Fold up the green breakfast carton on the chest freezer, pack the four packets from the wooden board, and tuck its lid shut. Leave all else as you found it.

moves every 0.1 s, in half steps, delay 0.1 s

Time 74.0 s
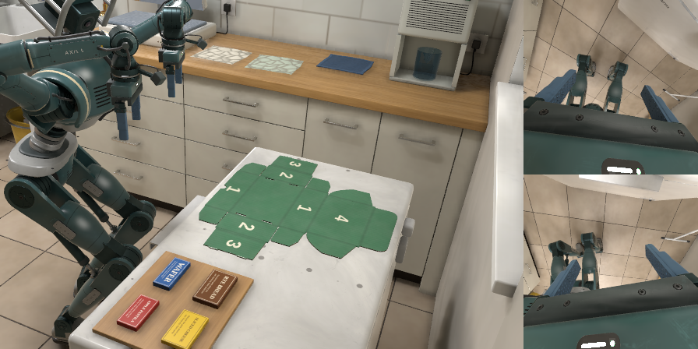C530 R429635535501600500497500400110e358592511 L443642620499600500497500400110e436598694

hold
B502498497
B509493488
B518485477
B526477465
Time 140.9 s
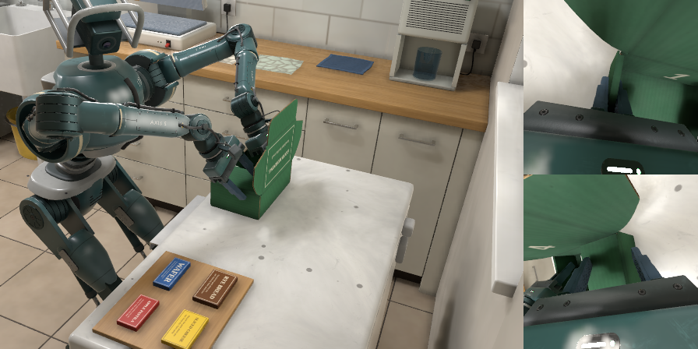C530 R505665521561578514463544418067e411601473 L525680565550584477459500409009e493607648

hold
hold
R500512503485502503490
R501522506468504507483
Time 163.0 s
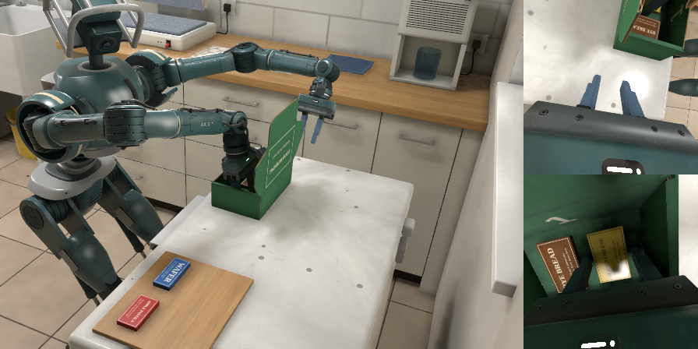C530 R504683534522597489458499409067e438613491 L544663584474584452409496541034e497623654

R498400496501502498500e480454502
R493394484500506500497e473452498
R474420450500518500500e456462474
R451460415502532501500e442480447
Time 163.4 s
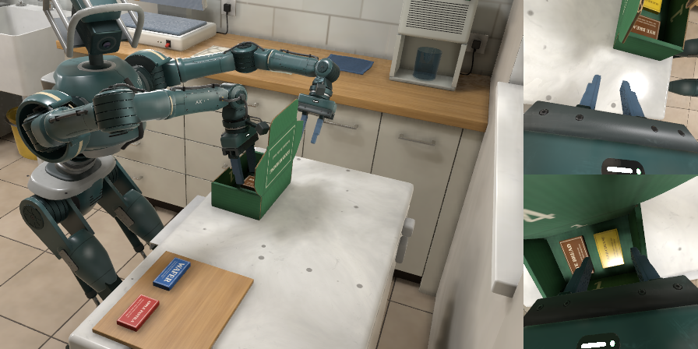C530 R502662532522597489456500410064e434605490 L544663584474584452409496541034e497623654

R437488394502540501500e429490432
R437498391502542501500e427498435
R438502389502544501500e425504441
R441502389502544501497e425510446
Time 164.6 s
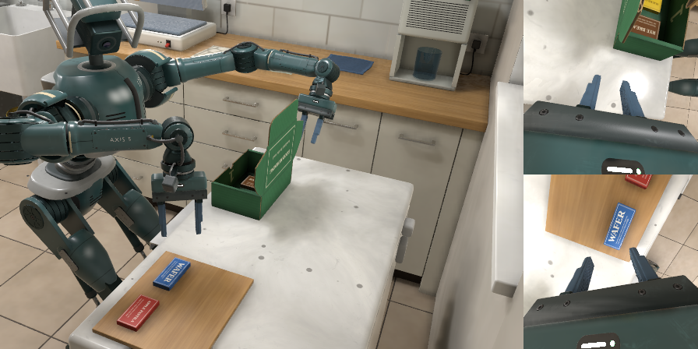C530 R468663463504598481401501485061e393610462 L544663584474584452409496541034e497623654

R455508385502548501500e469514490
R455508385500548500500e478514492
R455514388500546500500e485516493
R459518396500544500500
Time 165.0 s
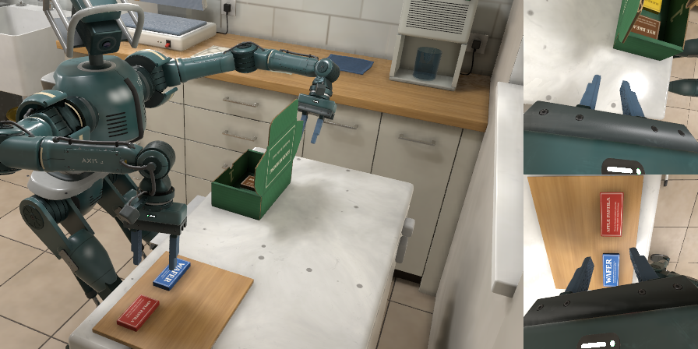C530 R458665438497598482402501520061e386614459 L544663584474584452409496541034e497623654

R472532427499530502500
R486542463499516502500e502528491
R497530487e501526493
R498512496e500510497
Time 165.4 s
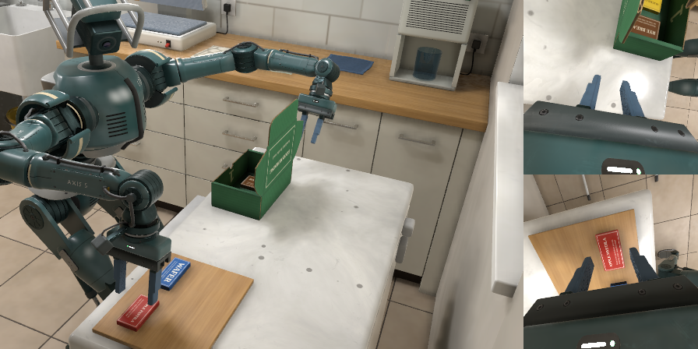C530 R453672425493598484408500539061e385618458 L544663584474584452409496541034e497623654

hold
hold
hold
hold
R503514505500500500497
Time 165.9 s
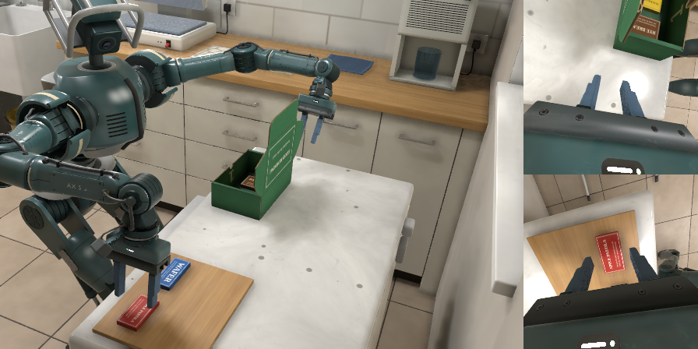C530 R453672425493598483408500538061e385619457 L544663584474584452409496541034e497623654

R505528507
R503538505500500500497
R502534501500500500495
R500526500500500500496
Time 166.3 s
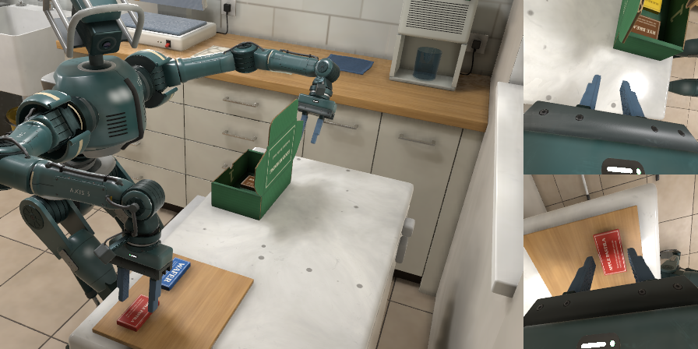C530 R454677426493598483408500539055e386621457 L544663584474584452409496541034e497623654

R500516500
hold
hold
hold
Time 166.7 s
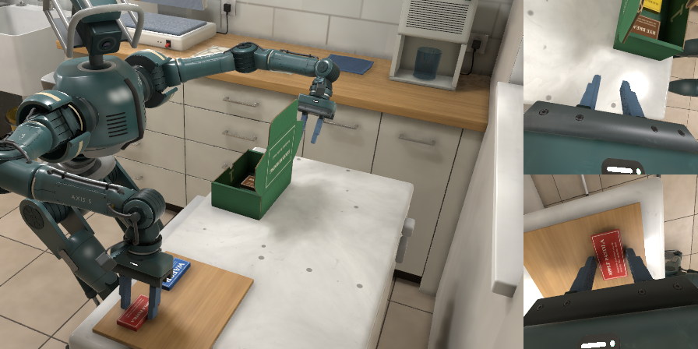C530 R454681426493598483408500538051e386622457 L544663584474584452409496541034e497623654

R500500500500500500495
hold
R500500500500500500495
hold
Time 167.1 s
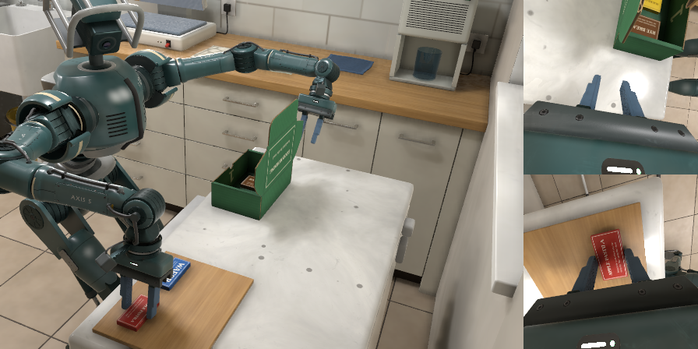C530 R454681426493598483408500538046e386622457 L544663584474584452409496541034e497623654

hold
hold
R500494500
R500484500
R500468500
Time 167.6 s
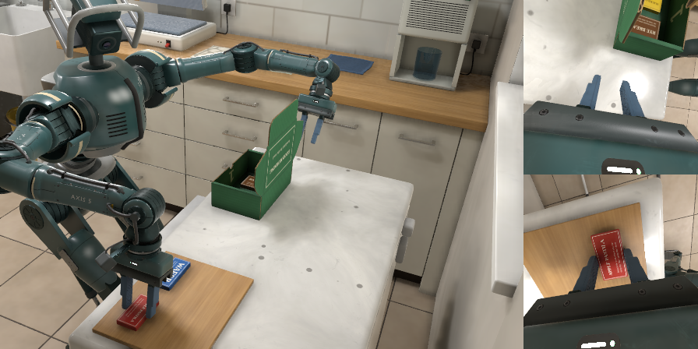C530 R454680426493598483408500538044e386622457 L544663584474584452409496541034e497623654

R500454500
R500458500
R500478500
hold
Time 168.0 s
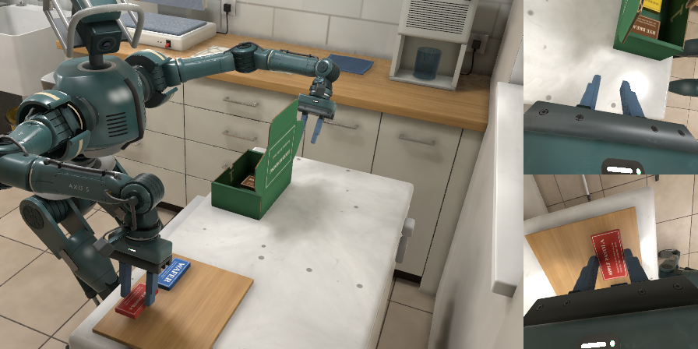C530 R454673426493598483408500539044e385620457 L544663584474584452409496541034e497623654

hold
R503468505500498500500
R509440515500492500500e504472508
R524442553500474500500
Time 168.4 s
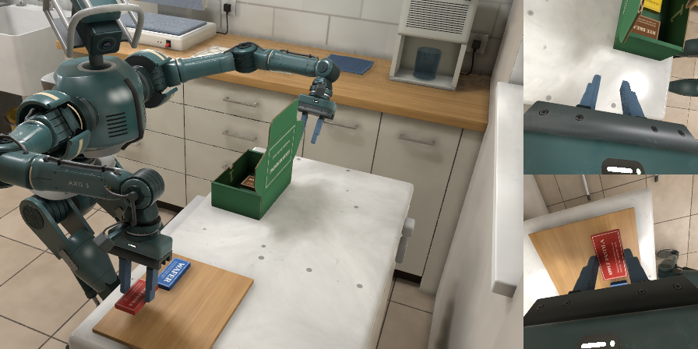C530 R454668427493598483407500537044e386619457 L544663584474584452409496541034e497623654

R536466589500458500500
R545484609502448501500
R548492615502444501500e522484508
R548496618502444501500e528482510
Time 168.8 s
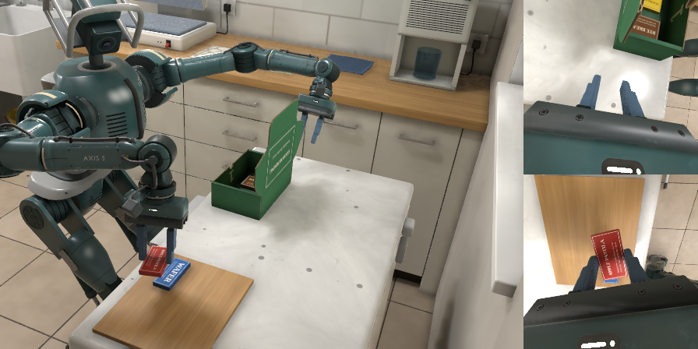C530 R462661445498598482400500508044e387615459 L544663584474584452409496541034e497623654

R547496616502444501500e534482512
R545498615503444500500e540484515
R547498616503444500500e544482518
R547496616501446498500e552484522
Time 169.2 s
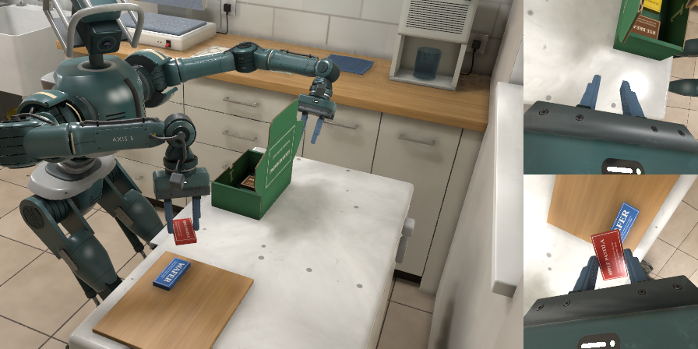C530 R471661469505598483406499467044e394611461 L544664584474584452409496541034e497623654

R547496616500446500500e558482527
R548496615500450500500e563482534
R551498614502456501500e568482540
R554498614503462500500
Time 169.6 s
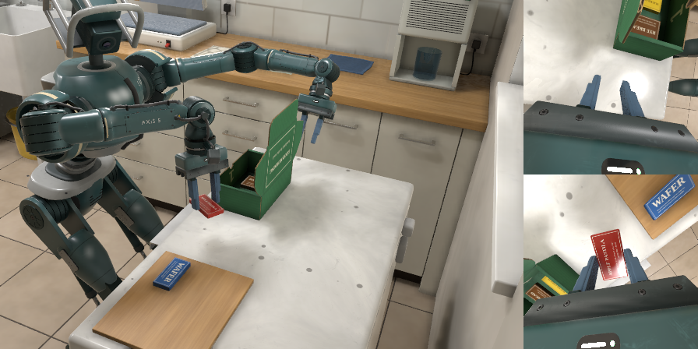C530 R481660494511598486424499435044e406607467 L544663584474584452409496541034e497623654

R555498613501468498500
R556498611501474498500
R556498611500478500500e575490569
R558500610500480500500e573492578
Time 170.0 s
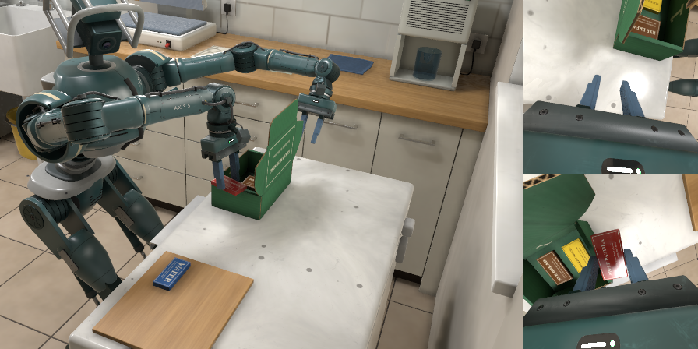C530 R493660517513599489440499420044e422605478 L544663584474584452409496541034e497623654

R558500610500482500500e569498583
R559500608501482498500e565506587
R557504607501482498500e558510590
R549526592501484498500
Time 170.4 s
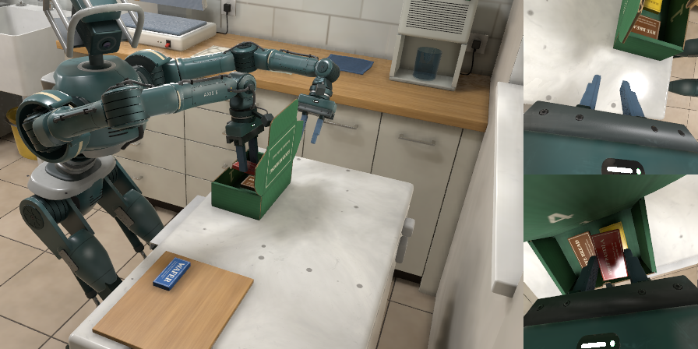C530 R505660540514599491452499412044e437605495 L544664584474584452409496541034e497623654

R537554572500488500500
R521578538
R508584512501498498500
R500570500
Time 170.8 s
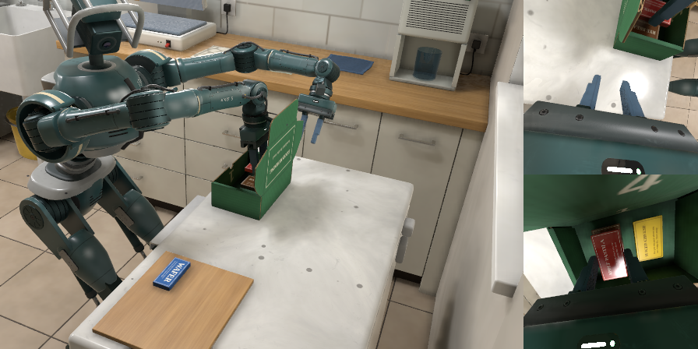C530 R512672553515599492458499409044e447611508 L544663585474584452409496541034e497623654

R498546499501498498513e504514495
R498522499e502500501
R500506500
hold
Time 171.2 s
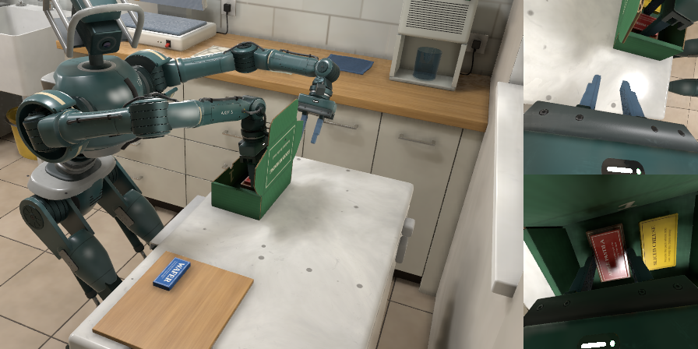C530 R512680553516599493459500409056e448615507 L544663584474584452409496541034e497623654

hold
hold
R500468500
R500434497500502500500
R496406489498504499500
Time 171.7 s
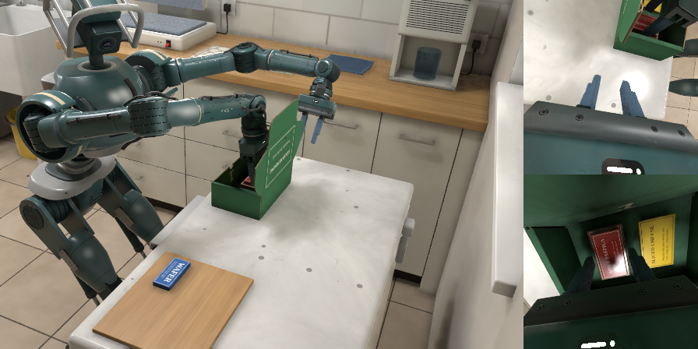C530 R512676553516599493459500409057e447615507 L544663584474584452409496541034e497623654

R486404476500506500500
R469434441500514500500
R450472410499522502500e450472425
R443494393499526502500e441480415
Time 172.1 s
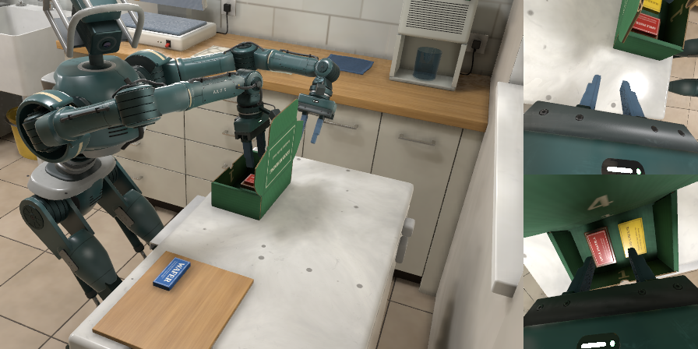C530 R507660544515598491452500412057e442607503 L544663585474584452409496541034e497623654

R443498393500528500500e437488417
R441500392500528500500e432494418
R441502392499528502500e430498424
R443500393499532502500e430502434
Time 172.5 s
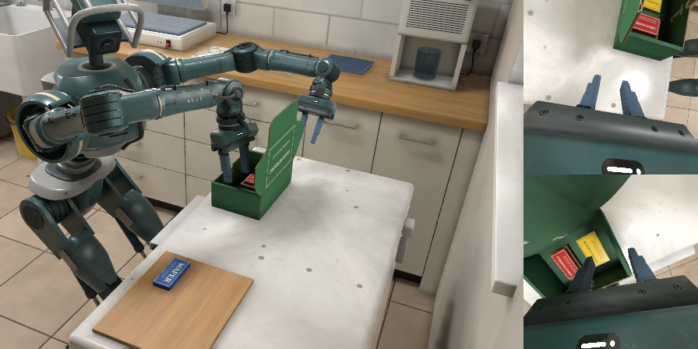C530 R495660521514598488436500423057e429604485 L544663584474584452409496541034e497623654

R444502392500536500500e427506440
R445504390500542500500e428508446
R448508390499550502500e434510454
R454510395499554502500e442512463
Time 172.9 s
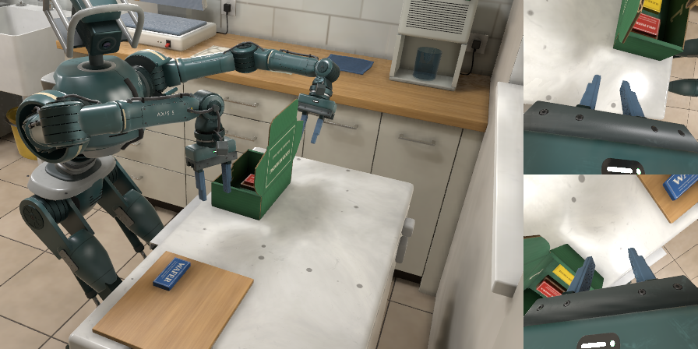C530 R483660499510598485417500444057e414605472 L544663584474584452409496541034e497623654

R459512399499558502500e447514470
R462512404500560500500e455514476
R464510408500560500500
R466510412499558502500
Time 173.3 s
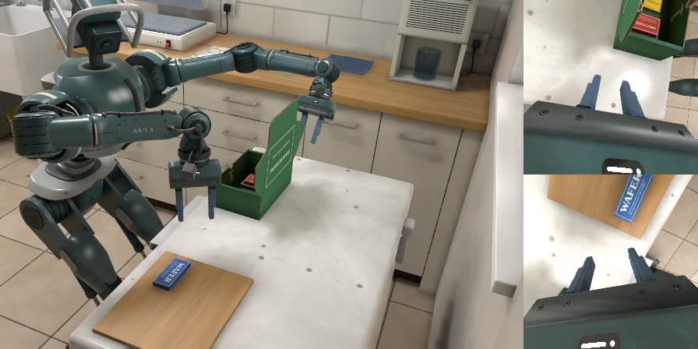C530 R475663478503598483401500483057e402608465 L544663584474584452409496541034e497623654

R466512415497558500500
R466518415497558500500
R470522421498554499500e478512489
R479534444500538500500
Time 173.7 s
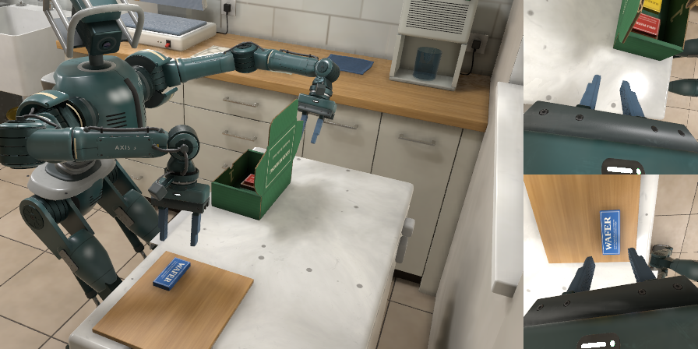C530 R468665462496598482402500520057e396611462 L544663584474584452409496541034e497623654

R489540470500520500500
R496530489
R497512497
hold
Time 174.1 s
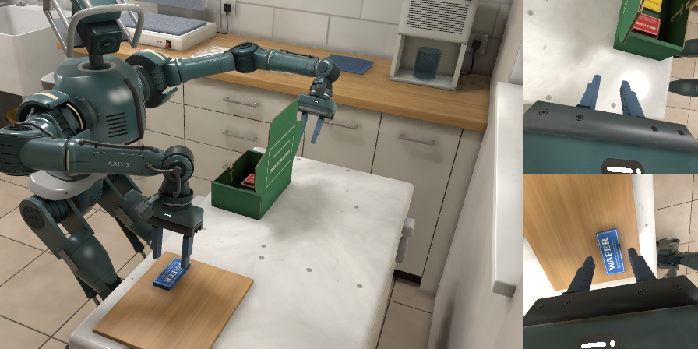C530 R465672454493598484408500538057e394614460 L544663584474584452409496541034e497623654

R500498500500500500500
hold
R502500501
hold
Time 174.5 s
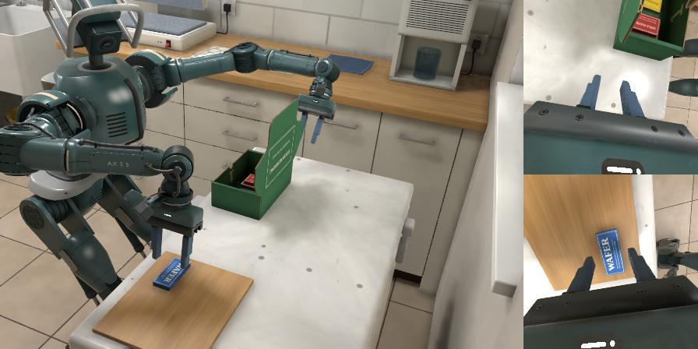C530 R465672454493598484408500538057e394614460 L544663584474584452409496541034e497623654

hold
hold
R502500501
hold
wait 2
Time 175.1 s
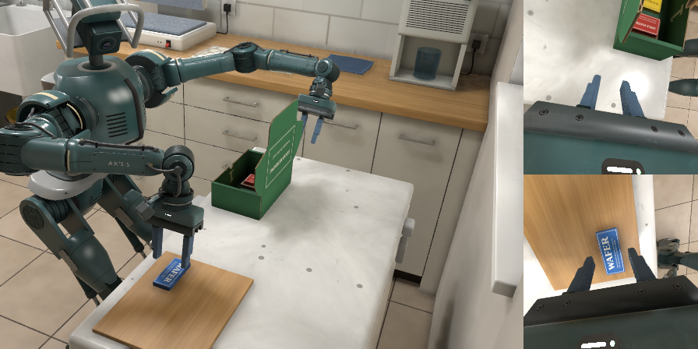C530 R465672454493598484408500538057e394614460 L544663584474584452409496541034e497623654

R502514504500500500496
R503530505
R502538504500500500497
R500536503500500500495
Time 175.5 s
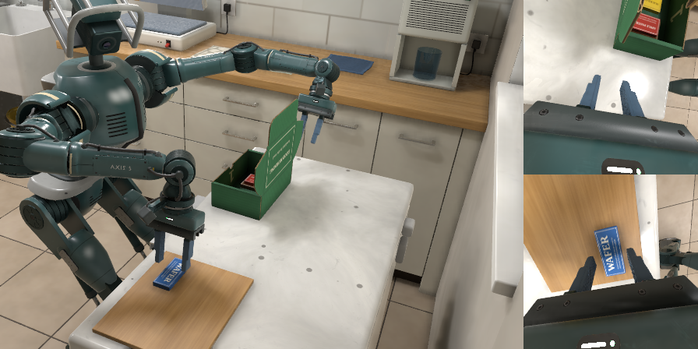C530 R466676455493598484408500538050e395615460 L544663584474584452409496541034e497623654

R500526500500500500496
R500516500
hold
R500502500
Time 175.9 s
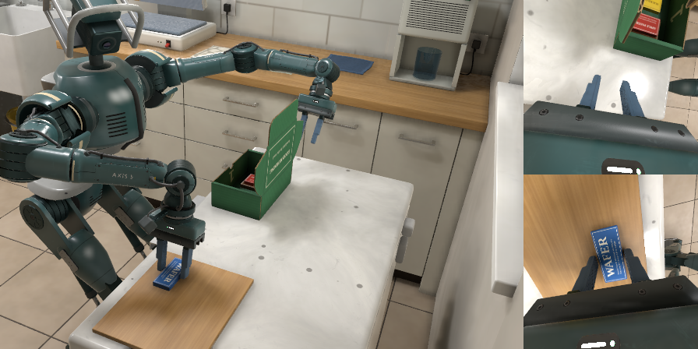C530 R466681455493598484408499538046e395617460 L544663584474584452409496541034e497623654

R500500500500500500495
hold
R500500500500500500495
hold
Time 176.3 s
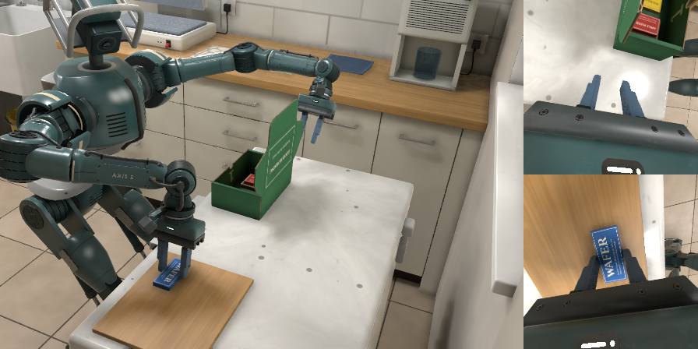C530 R466681455493598484408499538041e395617460 L544663584474584452409496541034e497623654

R500498500
R500488500
R500476500
R500460500
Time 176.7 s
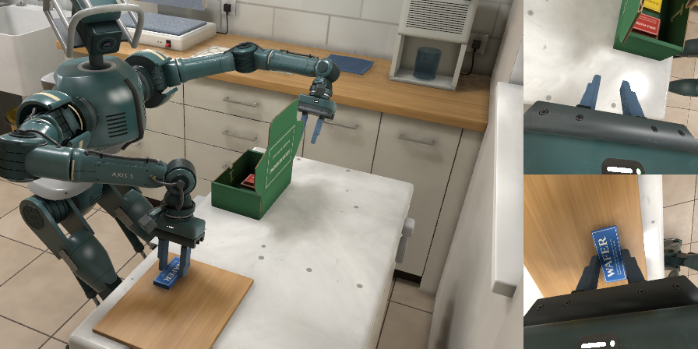C530 R466680455493598484408500538038e395617460 L544663584474584452409496541034e497623654

R500454500e498478506
R500468500
R500488500
hold
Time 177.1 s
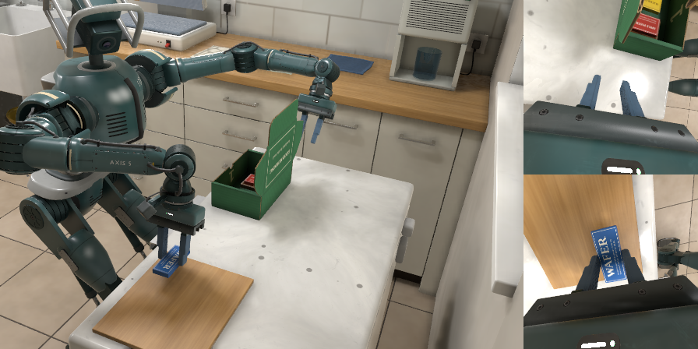C530 R466672455493598484408500538038e395614461 L544663584474584452409496541034e497623654

hold
R502470504500498500500
R505442512500492500500
R515442536500472500500
R524464559500452500500
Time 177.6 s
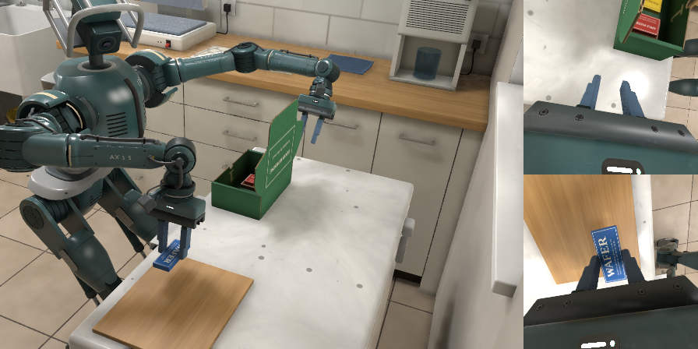C530 R466667456493598484407500536038e395612461 L544663584474584452409496541034e497623654

R530482571500444500500
R528490573500442500500e521484512
R528496573502442501500e523486513
R528496573502442501500e525488513
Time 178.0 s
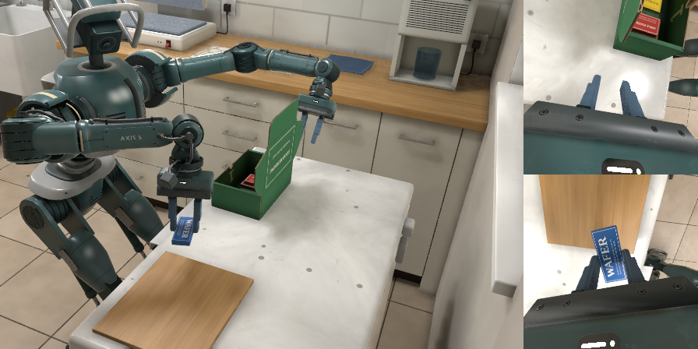C530 R472661469500598482400500499038e398609463 L544663584474584452409496541034e497623654

R531498575502442501500e530492514
R532496578500442500500e531492515
R535496583501444498500e538494521
R538496589501444498500e544492526
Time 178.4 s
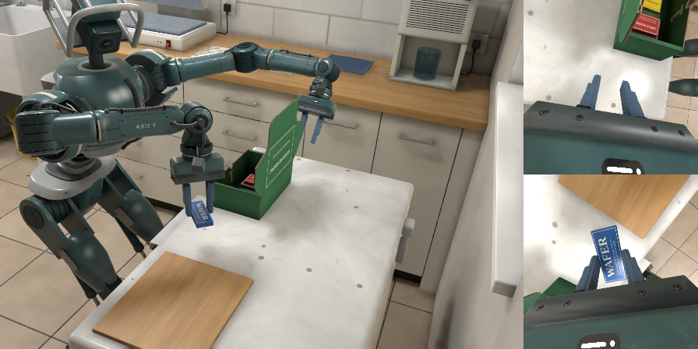C530 R477661483505598483407499463038e405607466 L544663584474584452409496541034e497623654

R545496597502444501500e556492533
R548496602502448501500e562492541
R554498604500456500500e569494549
R557498604500462500500e571496558
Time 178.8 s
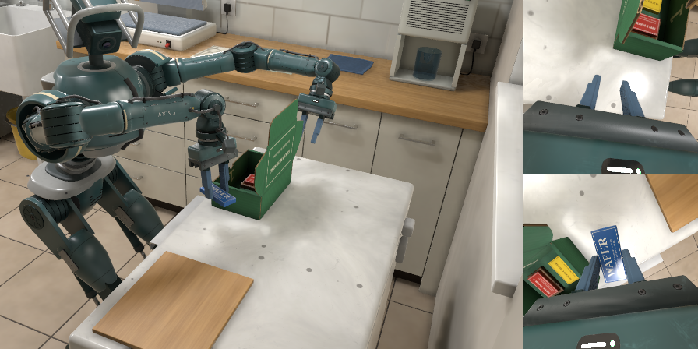C530 R487660505512599488433499426038e416605473 L544663584474584452409496541034e497623654

R558498602501468498500e572498564
R557504601501474498500e566502567
R546532582501480498500e558514555
R533562561500486500500e545526540
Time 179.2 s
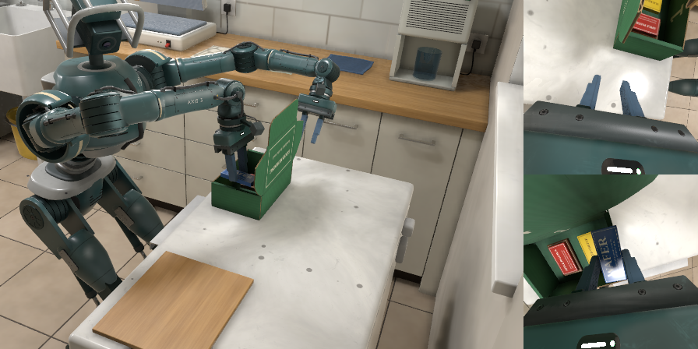C530 R499660526515598491452499412038e431605486 L544663584474584452409496541034e497623654

R517582530500492500500
R505584509
R498566499
R497544497501500498514
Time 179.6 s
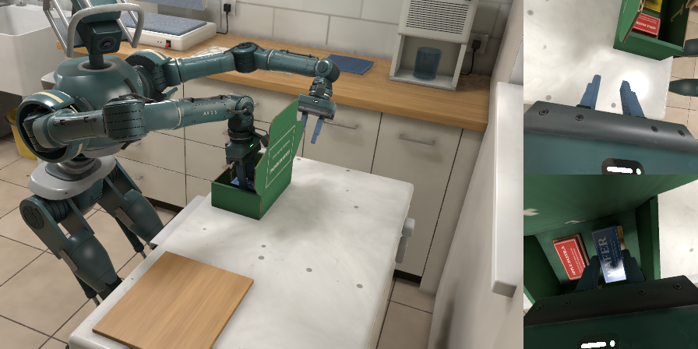C530 R504675535515599492459499409038e438611492 L544663584474584452409496541034e497623654

R500520500
R500508500
hold
hold
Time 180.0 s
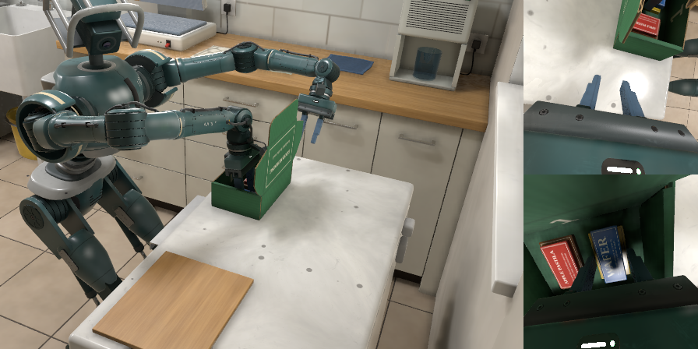C530 R503681535516598492459500409052e439614490 L544663584474584452409496541034e497623654

hold
hold
hold
R500498497
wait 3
R500496500 L500496500
R500484500e500480503 L500484500e500482500
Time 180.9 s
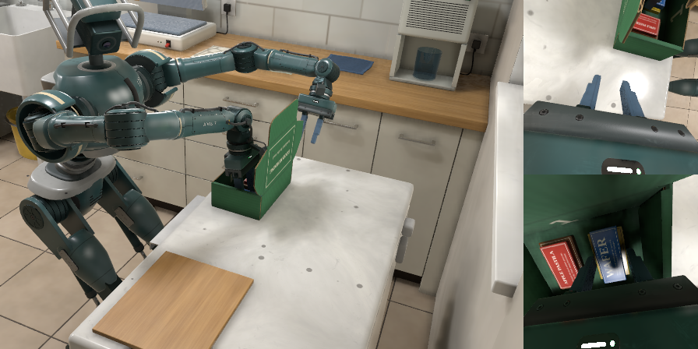C530 R503680534516598492459500409052e438614490 L544663584474584452409496541034e497623654

R500468500e500464503 L500468500e500464500
R499454502e500454503 L500454500e500454500
R499448502e499454502 L500446500e500454497
R500450500e499456502 L500450500e500456497
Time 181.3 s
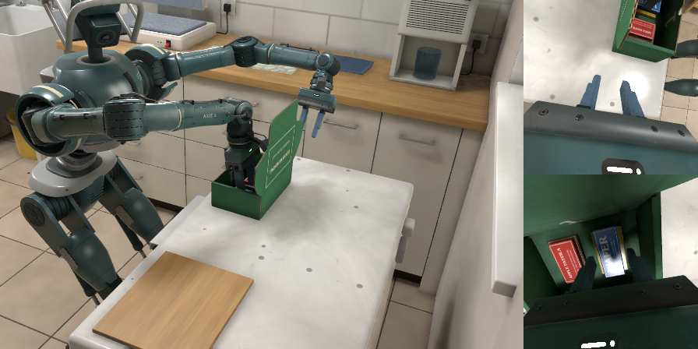C530 R503674534516598492459500409052e438608490 L544657584474584452409496541034e497617654

R500460500e502462501 L500460500e500462500
R500464500e502462501 L500464500e502462501
R500462500e502460501 L500462500e502460501
R500460500e502460501 L500460500e500458500
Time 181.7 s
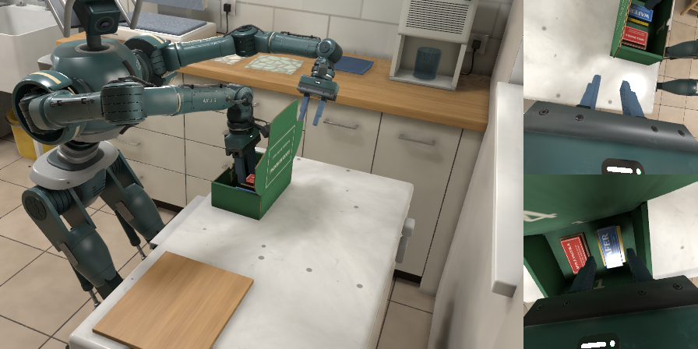C530 R503665534516598492459500409052e438599491 L544648584474584452409496541034e497608654

R500462500e502462501 L500462500e500460500
R500470500e503464500 L500470500e502464501
R500486500e503478500 L500486500e500478503
hold
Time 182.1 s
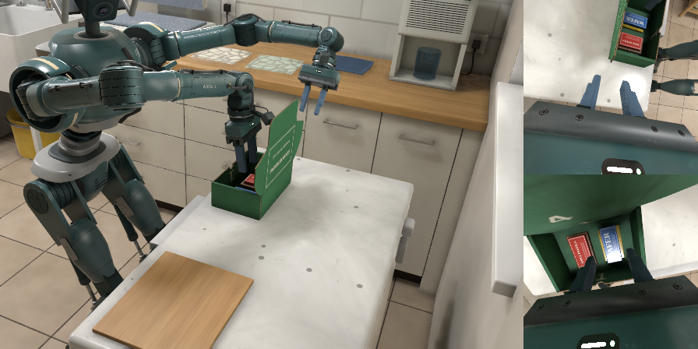C530 R503657534516598492459500409052e438591491 L544640584474584452409496541034e497600654

hold
hold
hold
R491490482503486497497 L500498497
